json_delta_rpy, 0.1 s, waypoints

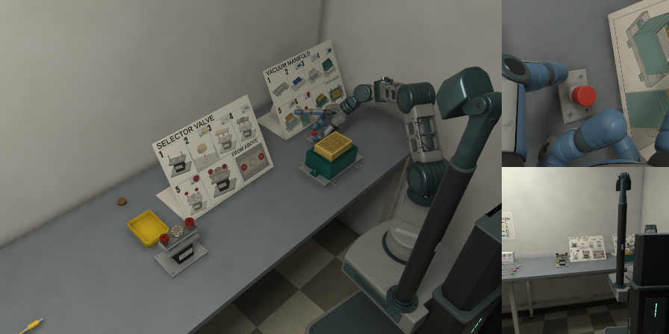R 666 -136 32, 41 49 -77, 77 -64 0, 55, tips 0 -37 157, 126 0 136, 0 37 158, 23 0 98. Base. Camera -357 909 1131, 61 -43 -67, -57 -82 1

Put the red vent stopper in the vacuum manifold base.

{"arm": {"position": {"x": 0.0, "y": -0.1, "z": 0.1}, "grip": 0.20, "thumb": {"thumb_x": 0.0, "thumb_y": 16.1, "thumb_z": 0.7}, "index": {"index_x": -0.1, "index_y": 0.0, "index_z": 0.1}, "middle": {"middle_x": 0.0, "middle_y": -8.0, "middle_z": 2.0}, "ring": {"ring_x": 0.0, "ring_y": 0.0, "ring_z": -0.2}}, "base": {"forward": 0.2, "left": 0.0, "turn_left": 0.0}}
